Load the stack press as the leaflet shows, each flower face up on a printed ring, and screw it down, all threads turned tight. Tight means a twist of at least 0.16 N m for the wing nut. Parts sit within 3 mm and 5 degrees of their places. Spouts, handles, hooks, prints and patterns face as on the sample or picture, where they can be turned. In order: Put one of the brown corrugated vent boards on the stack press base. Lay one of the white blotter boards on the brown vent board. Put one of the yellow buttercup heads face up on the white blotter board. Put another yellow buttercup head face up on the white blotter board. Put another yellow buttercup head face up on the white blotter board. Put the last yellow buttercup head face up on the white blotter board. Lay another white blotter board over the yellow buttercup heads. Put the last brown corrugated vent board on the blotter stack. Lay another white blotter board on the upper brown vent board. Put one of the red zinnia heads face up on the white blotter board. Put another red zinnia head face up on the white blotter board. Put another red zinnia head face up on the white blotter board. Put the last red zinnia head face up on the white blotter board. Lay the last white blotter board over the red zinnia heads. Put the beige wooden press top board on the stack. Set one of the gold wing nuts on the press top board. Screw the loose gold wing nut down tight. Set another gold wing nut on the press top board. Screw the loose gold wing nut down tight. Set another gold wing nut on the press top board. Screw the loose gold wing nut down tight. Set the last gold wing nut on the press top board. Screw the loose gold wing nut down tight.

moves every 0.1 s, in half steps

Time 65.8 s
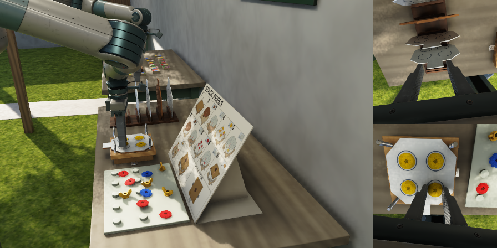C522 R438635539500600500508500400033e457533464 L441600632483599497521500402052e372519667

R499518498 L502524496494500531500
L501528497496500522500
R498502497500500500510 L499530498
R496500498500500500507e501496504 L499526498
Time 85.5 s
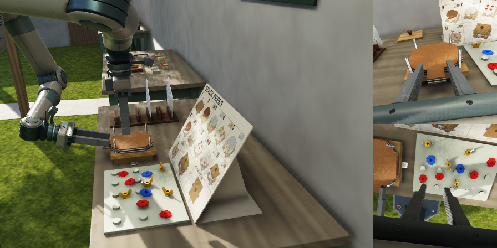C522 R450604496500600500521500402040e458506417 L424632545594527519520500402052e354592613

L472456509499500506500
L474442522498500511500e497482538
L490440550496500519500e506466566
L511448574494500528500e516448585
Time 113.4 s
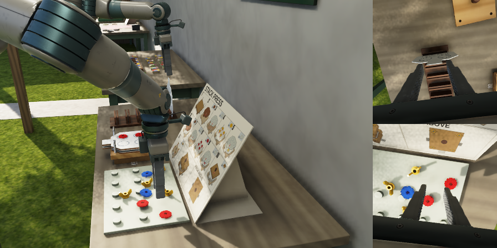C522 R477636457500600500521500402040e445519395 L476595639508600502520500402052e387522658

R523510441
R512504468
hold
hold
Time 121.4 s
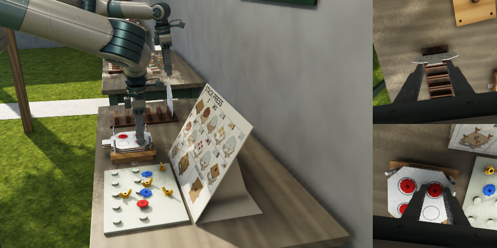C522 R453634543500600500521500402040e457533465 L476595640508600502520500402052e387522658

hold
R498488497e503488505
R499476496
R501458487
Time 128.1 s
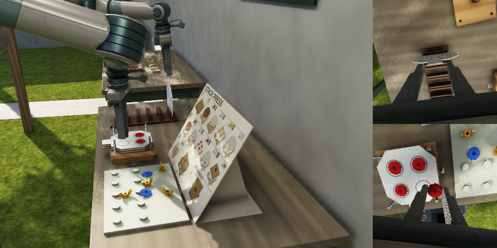C522 R440624534500600499492499400033e459530454 L476595640508600502520500402052e387522658

R481496544
hold
R496498505
hold
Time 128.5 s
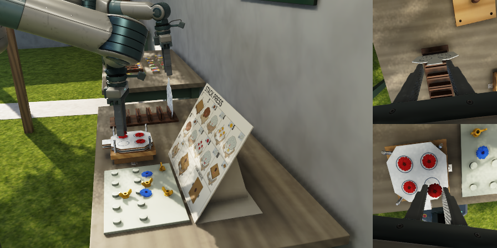C522 R438623538500600499494499400033e459530460 L476595639508600502520500402052e387522658

hold
hold
R498506501 L499502498499500503500
R498516504 L499504498498500511500
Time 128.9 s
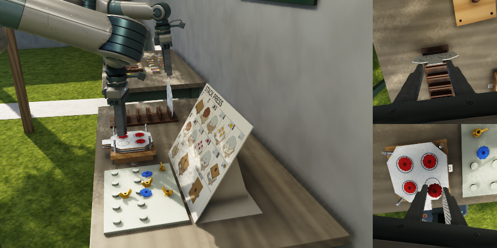C522 R438624538500600500494500400033e459530460 L476595640507600501520500402052e387522658

R496530505 L503512498496500519500
R498542504 L504516499494500531500
R499544503 L506522498493500536500
R498538501 L505520497492500539500
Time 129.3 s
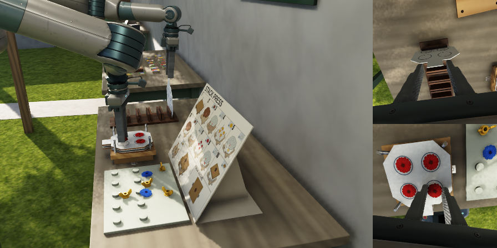C522 R438631539500600499494499400033e457535461 L477599640489599497520499402052e397522651

R497524499 L505522497493500536500
R498512497 L501524497494500531500
R499504498 L498526497497500521500
R499502498502500499507 L496528498501500512500
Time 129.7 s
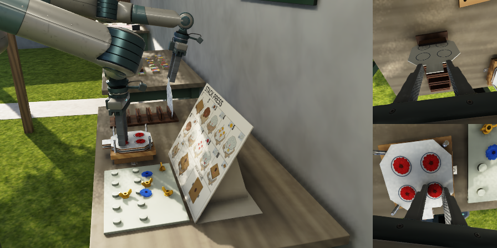C522 R438634539500600500494500400033e456537462 L478604640472596493521499402052e412523636

L496526498
R496496498 L496518498
R498488497 L497508499
R499474496e507480500 L498502497500500500493
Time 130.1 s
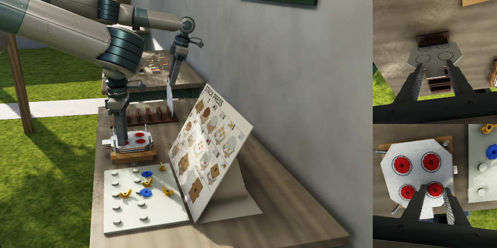C522 R438633539500600500494500400040e456537462 L478607640471595494521500402051e414525633

R502454489500498500500
R504436478500496500500 L497498495500500500493
R509430456500494500500
R513434436500492500500 L497494495502500499493
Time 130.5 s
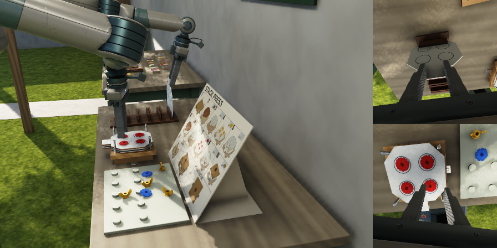C522 R439624536501600500496500400040e459530458 L478607640471595494521500402039e414525632

R519444420498488501500 L497490495
R522450411498486501500e513450415 L497480492
R524456407498484501500e509448412 L499464481
R524456407500484500500 L501450466501500497500
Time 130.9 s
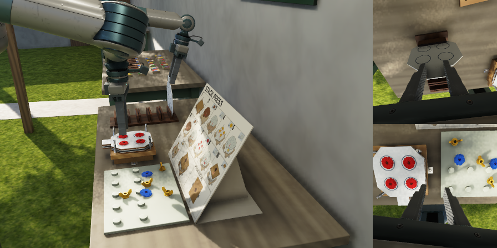C522 R443615522501600500504500400040e461522443 L478605639471595494521500402039e414524634

R522458406500482500500 L498448446502500492500e479480531
R521460409500484500500 L491454432503500483500
R520462415498484501500 L477472429503500476500
R518466423498486501500 L464488432504500471500
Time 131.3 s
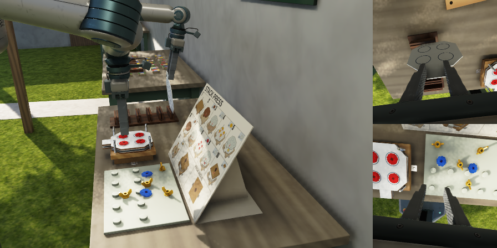C522 R447608505500600500515500401040e460514427 L477597628481598497520501402039e407522642

R517470436498488501500 L456502438506500465500
R512476449500490500500 L451508437505500461500
R507484467 L445512436506500458500
R502490482 L442516435506500458500
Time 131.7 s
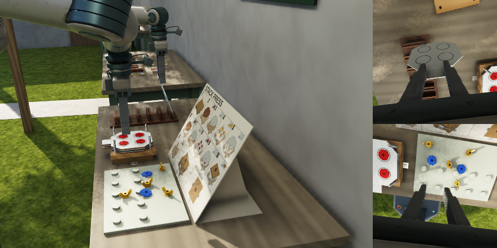C522 R449604497500600501521501402040e457510416 L470598618502600501520501402039e391525654

R500496493 L442518438508500458500
L442520438507500460500
L440520439508500458500
L440520439508500458500e443534516
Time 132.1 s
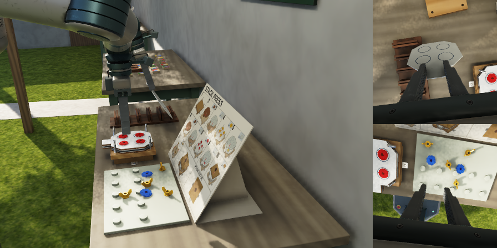C522 R450604496500600500521500402040e457510415 L460602608527596507521501402039e378530660

L438518440508500458500
L440518439507502457500
L440518439507502457500
L440518439507502457500
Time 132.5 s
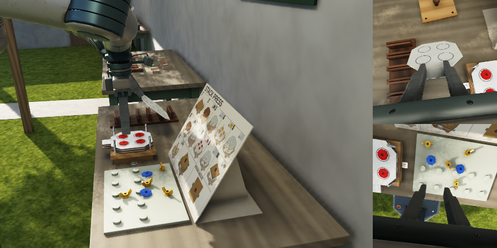C522 R450604496500600500521500402040e457510416 L448606597553584511521500402039e369538661

L438516440509500456500
L438516440509500456500
L438516440509500456500e457586461
Re503494505 L438514440509500456500e456586455
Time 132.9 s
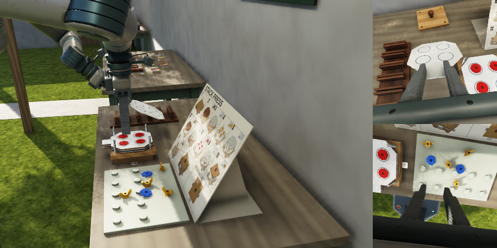C522 R450604496500600500521500402040e457510416 L439609588571569515520500402039e361553656

L437514441509500456500e454586449
L434514441509500456500e448586443
L434512441510500457500e448582441
L435512442510500457500e450576440
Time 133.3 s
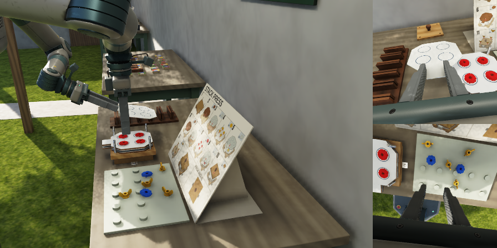C522 R450604496500600500521500402040e457509416 L426613576587545518521500402039e352567647

L444508448509500463500e459562446
L457506461507500471500e469544458
L472502476505500482500e482526473
hold
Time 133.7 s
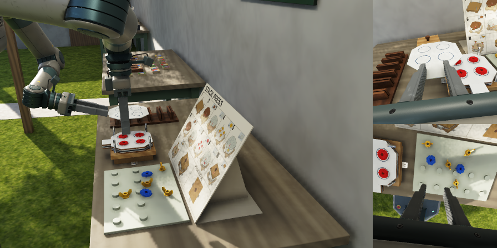C522 R450604496500600500521500402040e457509416 L420614570593531520521500402039e345576639

hold
L499498498
hold
L499498498499500498500
hold
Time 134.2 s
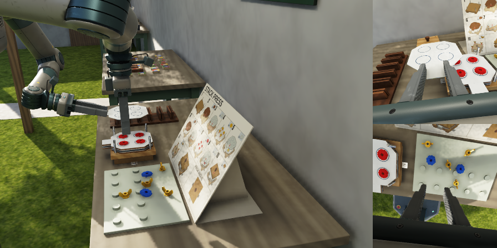C522 R450604496500600500521500402040e457509416 L419614570593529520521500402039e345577638

hold
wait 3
L497498502
hold
hold
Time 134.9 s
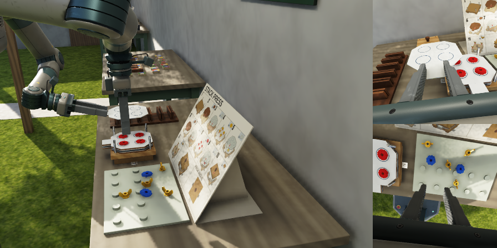C522 R450604496500600500521500402040e457509416 L419614570594529520521500402039e345577639

hold
L502500484
L507500467
L514498435502500499500e528538445
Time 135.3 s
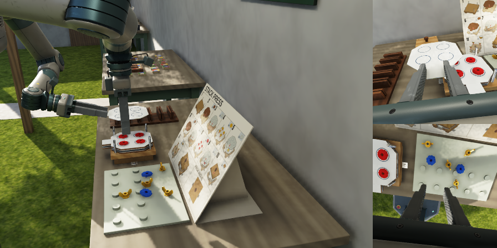C522 R450604496500600500521500402040e457509416 L420614567594529520521500402039e345578637

L518498408e537550422
L520502393e540556406
L519510396e535552405
L515526418499502498500e522540425
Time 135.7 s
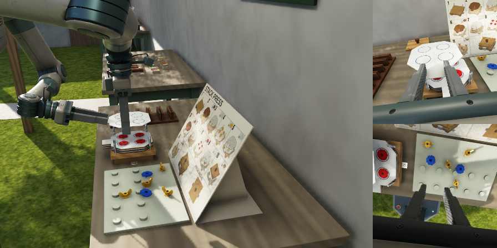C522 R450604496500600500521500402040e457509416 L424615550594529520521500402039e351587622

L509544446e512526449
L504560473e502516470
L501568490e498508482
L499564498e495506489
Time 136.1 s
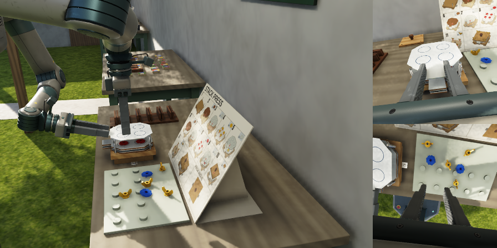C522 R450604496500600500521500402040e457509416 L425626545594528519520500402039e352591614

L498552501e497504492
L497534499
L496520501
hold
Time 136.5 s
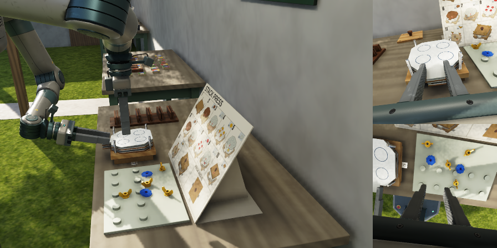C522 R450604496500600500521500402040e457509416 L425632545594527519520500402039e351592613

L497504499501500502513
hold
L498500501
hold
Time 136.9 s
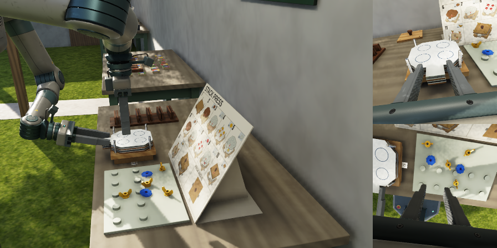C522 R450604496500600500521500402040e457509416 L425632545594528519520501402052e351592613

L496496501
L489486498
L482474498
L483458504498500501500
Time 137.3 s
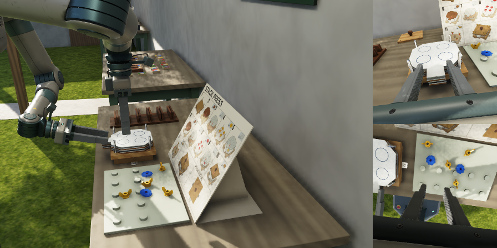C522 R450604496500600500521500402040e457509416 L423629544594528519520500402052e350592613

L493448514499500503497e507488524
L527450533499500506500e526476538
L560460547499500506500e541466547
L588474557498500508500e550458553
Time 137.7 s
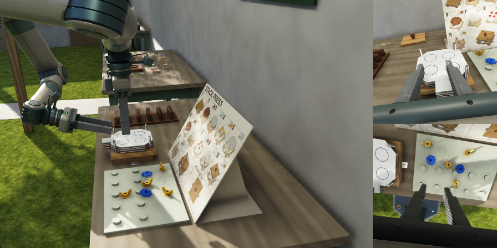C522 R450604496500600500521500402040e457509416 L427622549593531519520500402049e353589619

L600486560497500509500e554454553
L604494563498500511500e555452550
L606498562498500511500e554452545
L606502562497500514500e555450543
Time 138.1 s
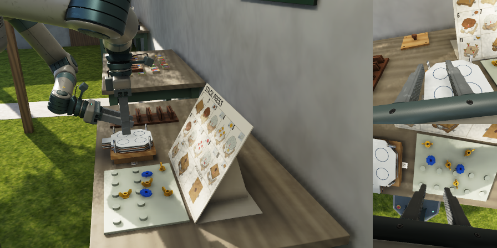C522 R450604496500600500521500402040e457509416 L447621561591538519520500402049e362581627

L608504560497502514500e554450538
L608504560497502514500e554450534
L609506562497500514500e553450529
L608508560496500512500e553452522
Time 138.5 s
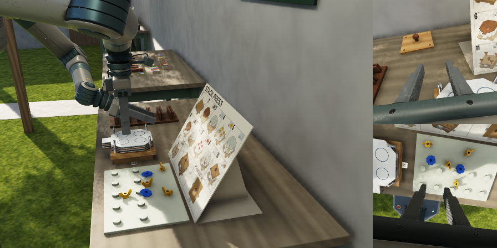C522 R450604496500600500521500402040e457509416 L467622571587546518519500402049e372573634

L608512560496500512500e553454518
L608512560496502512500e552456513
L608514560497502514500e553458508
L606514562499500513500e554460502
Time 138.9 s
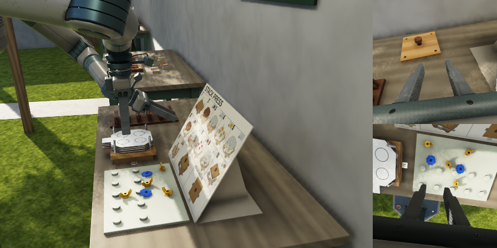C522 R450604496500600500521500402040e457509416 L484625581584551516519500402049e380565636

L606514562498500511500e558462493
L606514562498500511500e559464487
L608514560498502511500e560464482
L607516559498502511500e564466474
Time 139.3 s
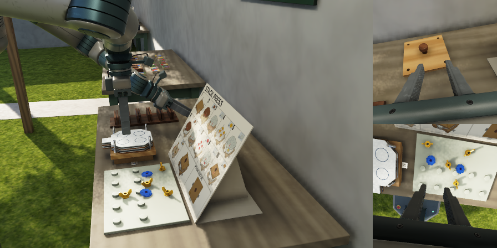C522 R450604496500600500521500402040e457509416 L503628591581557516519500402049e390559635

L605514560498500511500e569466466
L604514558498500511500e572466459
L597512555498500508500e572468452
L578508544497500507500
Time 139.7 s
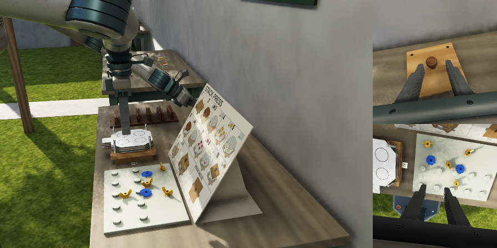C522 R450604496500600500521500402040e457509416 L524632603577563514518500402049e401553629

L554504531499500506500
L527500518
hold
L498498501
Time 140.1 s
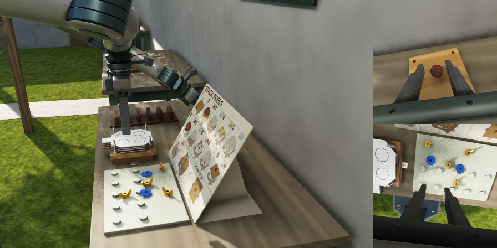C522 R450604496500600500521500402040e457509416 L529632606575564514518500402049e407550625

hold
hold
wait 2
L500506500
L503516498
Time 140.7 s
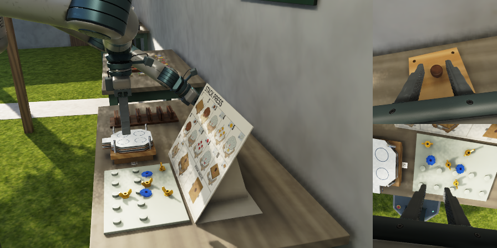C522 R450604496500600500521500402040e457509416 L529632606575564514518500402049e407550624

L507528500
L512536499
L511538502
L512532499
